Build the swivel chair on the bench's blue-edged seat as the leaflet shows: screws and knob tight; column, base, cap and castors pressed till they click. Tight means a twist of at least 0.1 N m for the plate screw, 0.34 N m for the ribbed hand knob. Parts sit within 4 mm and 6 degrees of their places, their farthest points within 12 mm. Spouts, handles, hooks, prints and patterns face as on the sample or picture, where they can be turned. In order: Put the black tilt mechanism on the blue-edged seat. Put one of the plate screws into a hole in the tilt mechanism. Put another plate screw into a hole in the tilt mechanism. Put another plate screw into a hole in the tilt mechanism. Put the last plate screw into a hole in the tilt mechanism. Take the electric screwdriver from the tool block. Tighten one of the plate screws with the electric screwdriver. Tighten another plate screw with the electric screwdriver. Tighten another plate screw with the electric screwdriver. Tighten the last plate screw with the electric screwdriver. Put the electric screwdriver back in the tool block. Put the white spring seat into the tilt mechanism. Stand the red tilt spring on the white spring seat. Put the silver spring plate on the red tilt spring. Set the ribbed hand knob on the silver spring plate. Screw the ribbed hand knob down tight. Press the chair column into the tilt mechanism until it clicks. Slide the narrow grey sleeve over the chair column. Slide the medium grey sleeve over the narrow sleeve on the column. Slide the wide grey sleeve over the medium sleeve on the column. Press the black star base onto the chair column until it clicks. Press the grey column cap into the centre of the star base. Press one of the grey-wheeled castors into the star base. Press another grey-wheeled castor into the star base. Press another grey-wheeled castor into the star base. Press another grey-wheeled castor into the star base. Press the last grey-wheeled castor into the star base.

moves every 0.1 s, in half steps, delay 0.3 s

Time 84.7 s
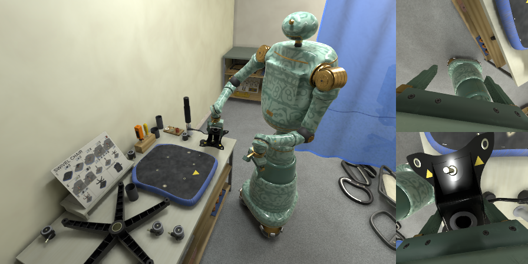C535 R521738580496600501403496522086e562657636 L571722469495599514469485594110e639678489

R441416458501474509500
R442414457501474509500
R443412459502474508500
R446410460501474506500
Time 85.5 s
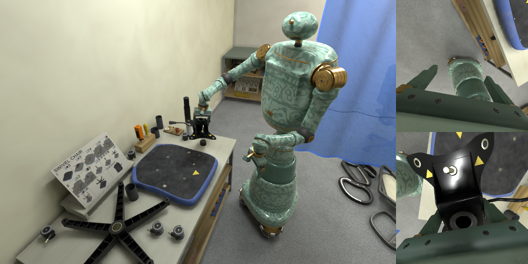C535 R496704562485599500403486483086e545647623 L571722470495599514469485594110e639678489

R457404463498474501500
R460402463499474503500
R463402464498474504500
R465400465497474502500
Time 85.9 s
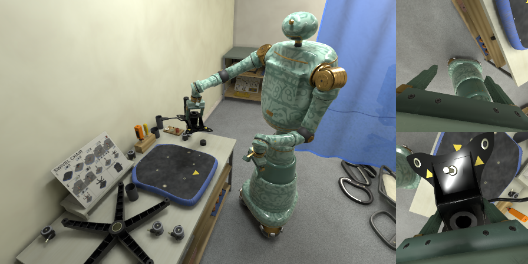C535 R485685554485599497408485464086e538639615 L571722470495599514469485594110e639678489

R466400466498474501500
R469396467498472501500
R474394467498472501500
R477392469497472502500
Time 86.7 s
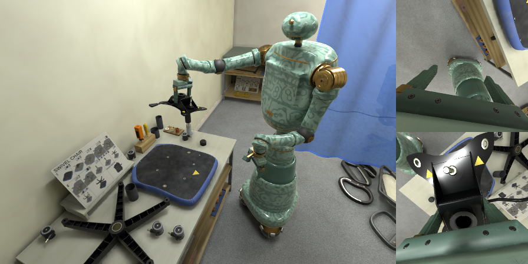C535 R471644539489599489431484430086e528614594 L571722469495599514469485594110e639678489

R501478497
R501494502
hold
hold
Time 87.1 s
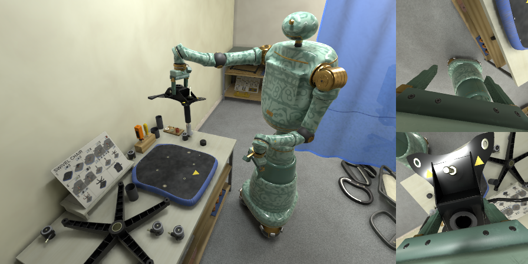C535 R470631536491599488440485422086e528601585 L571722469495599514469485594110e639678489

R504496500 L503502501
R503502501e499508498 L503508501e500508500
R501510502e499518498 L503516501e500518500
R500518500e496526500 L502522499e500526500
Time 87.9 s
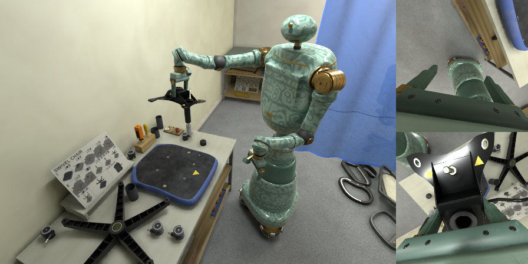C535 R469636536491599487439485422086e528605585 L571726469495599514469485594110e640681489

R500546500e491552508 L503552501e502544496
R501542502e491548508 L503548501e501544497
R503538501e490548506 L503544501e499544498
R503536501e490546506 L503540501500500500500e498544501
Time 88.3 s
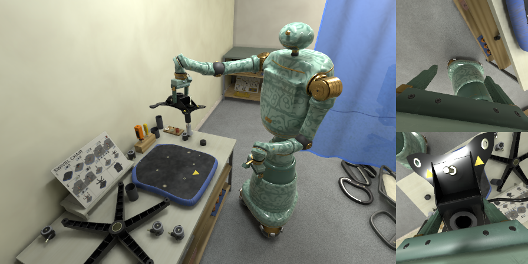C535 R469646536491599488439485422086e526616586 L571736470496599514469485594110e640690489

R503536501e490544506 L502540499e498544501
R503534501e490542506 L500540500e498542501
R502530499e490540506 L501538502e498540501
R502534499e490540506 L503540501e500542500
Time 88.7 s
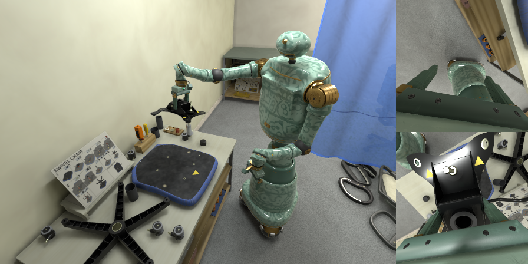C535 R469656536491599487439485422086e524627588 L571746470496599514469485594110e640699489

R503534501500500500500e488540507 L503540501e500542500
R503536501e488544507 L502542499e500542500
R501532502e488540507 L503540501e498542501
R503534501e487540510 L503540501e498542501
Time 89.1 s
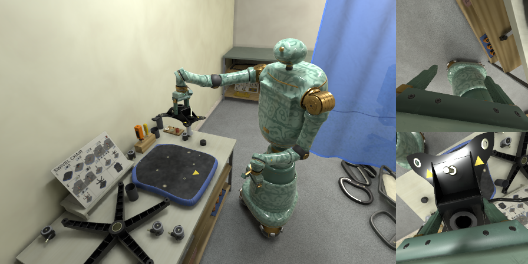C535 R469665536491599488439485422086e522637589 L571755470496599514469485594110e640708489

R503532501e487538510 L503538501e498542501
R503534501e486540508 L502538499e497542499
R502532499e486540508 L503538501e497542499
R500532500e486538508 L501538502e498542501
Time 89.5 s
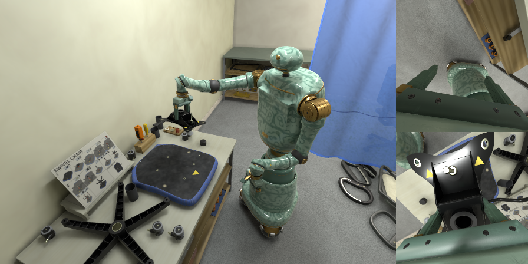C535 R469673536492599488439485422086e520646591 L571764470496599514469485594110e640717489

R503538501e485540511 L501544502500500500500e499542498
R503538501e485540511 L502544499e499542498
R501536502e485538511 L502540499e498542501
R502532499e484536509 L503538501e498542501
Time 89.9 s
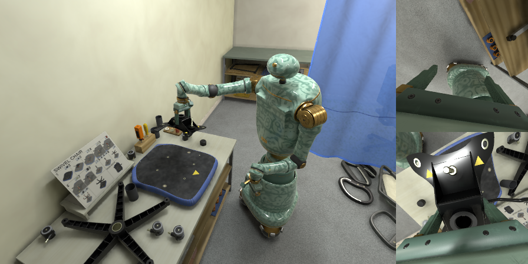C535 R469682536492599488439485422086e517655593 L571772470496599514469485594110e640726489

R503532501e484536509 L503538501e498542501
R503536501e484538509 L503542501e499542498
R503534501e484538509 L500540500e497542499
R503536501e484538509 L500542500e499542498
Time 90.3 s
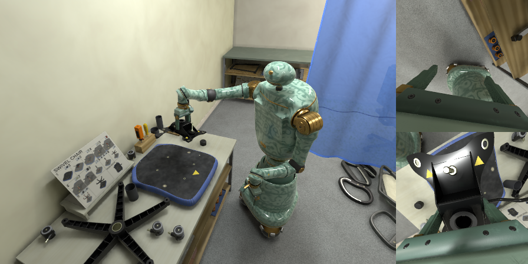C535 R469691536492599488439485422086e514665596 L571781470496599514469485594110e640735489

R503534501e484536509 L501540502e497542499
R501534502e484536509 L503540501e500542500
R501534502e484534509 L503540501e500542500
R503536501e484534509 L500542500e499542498
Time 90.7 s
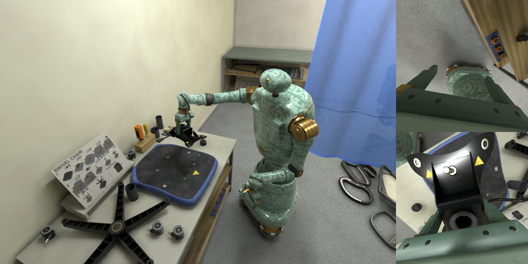C535 R469701536492599488439485422086e510674598 L571790470496599514469485594110e640744489

R503534501e484534509 L500540500e497540499
R503532501e483534507 L502538499e497540499
R503532501e484532509 L503540501e500540500
R503534501e484534509 L503542501e499540498
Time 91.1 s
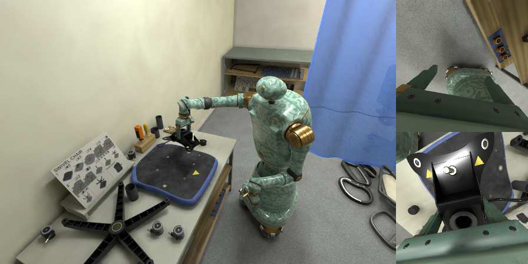C535 R469710536492599488439485422086e507682601 L571799470496599514469485594110e640753489

R502532499e483532507 L500538500e499540498
R503534501e484532509 L500540500e499540498
R503534501e484532509 L500542500e501540497
R503534501e484532509 L502540499e501540497
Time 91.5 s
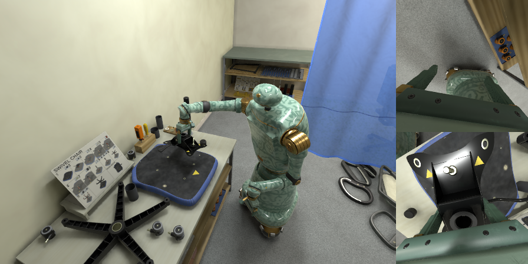C535 R469718536492599488439485422086e504690603 L571808470496599514469485594110e640761489

R503530501e484528509 L500536500e500538500
R504524502e484526509 L501532502e499538503
R504514502e486518508 L501524502e498534504
R504510500e490510506 L502516499e499524503
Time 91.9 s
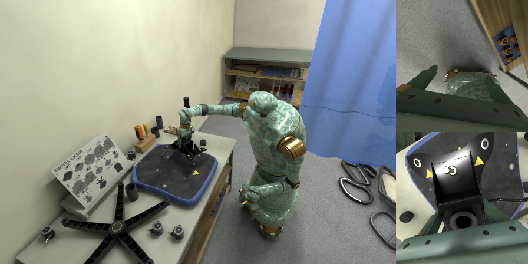C535 R469727536492599488439485422086e500698605 L571817469496599514469485594110e640770489

R503502501e496506505 L500510500501500502500e500512500
Re500500504
R503494501
L502500499
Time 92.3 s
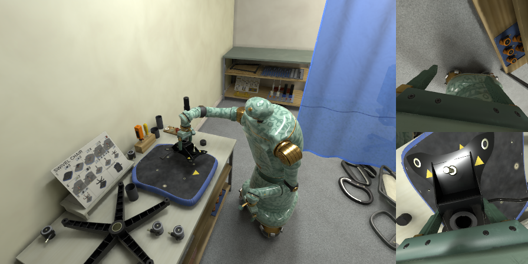C535 R469731536492599488439485422086e497702607 L571822469496599514469485594110e639777489

hold
R503494501498500501500
R503494501
R500504500e498496504 L503508501e500508500
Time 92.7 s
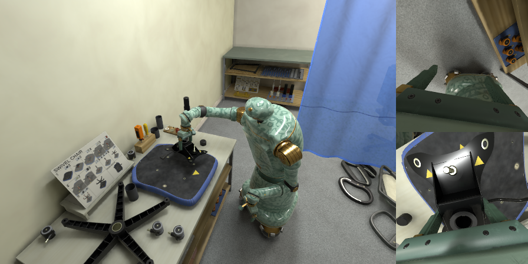C535 R469731536492599488439485422086e497702607 L571822469495599515469485594110e640777489

R499524498500500500500e492504507 L503526501e502522499
R497540499e486518508 L503542501499500498500e501534497
R500542500500500500500e486528508 L501546502e502538496
R503536501e486528508 L501542502e502536496
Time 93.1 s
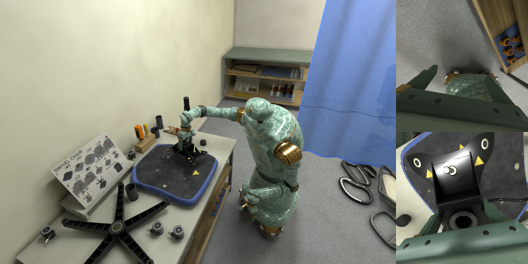C535 R469733536491599487439484422086e497702608 L571824470495599515469485594110e640778489

R504524502e488522507 L500534500501500502500e502534499
R505506504e492512507 L499518498e502522499
R505492501e499500505
R504488500499500503500e501494502
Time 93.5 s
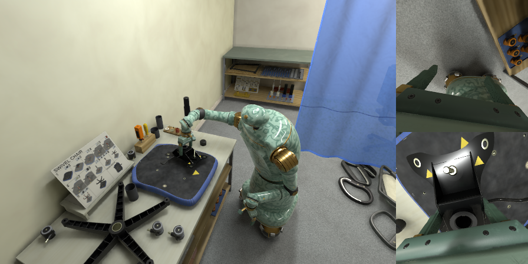C535 R469744536492599488439485422086e494708610 L571833470496599514469485594110e640785488

Re501496502
hold
hold
R483496487502492499500
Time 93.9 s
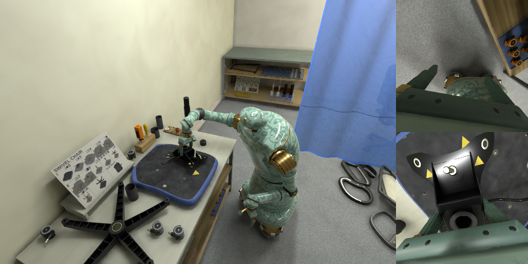C535 R469744536491599487439484422086e493709610 L571835469496599515469485594110e640788488

R454502465510482497500
R434514446514476496500 L500500500
R432520443511474496500
R440522449509478495500
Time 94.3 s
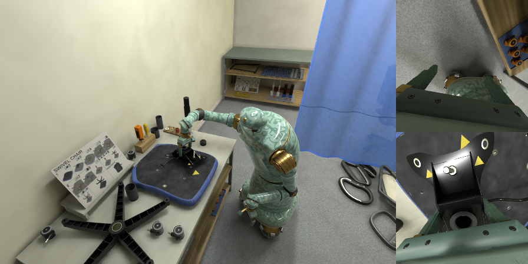C535 R467744534493599489443486419086e493709609 L571835469496599514469485594110e640788488

R450522458509482495500
R468516470505486497500
R487504486
hold
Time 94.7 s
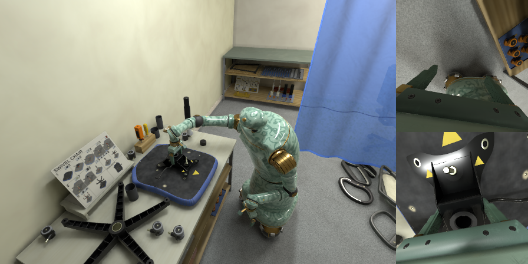C535 R453750523499600497457497410086e489711588 L571835469496599514469485594110e640788488

hold
hold
hold
R503492501
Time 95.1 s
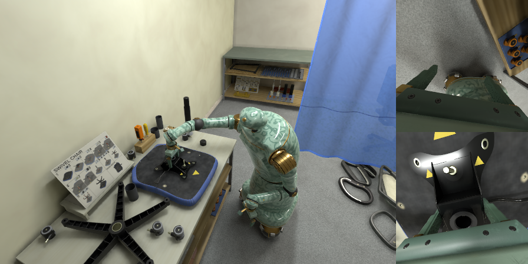C535 R450752520500600498461499408086e490713580 L571835469496599515469485594110e640788488

R504490500
hold
hold
R503492501
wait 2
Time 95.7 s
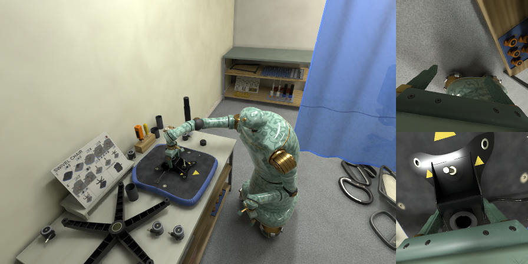C535 R450752520500600498461499408086e490713580 L571835469496599515469485594110e640788488

R502498503
R501502506
R500504504500500500500
R503500501
hold
R503494501
hold
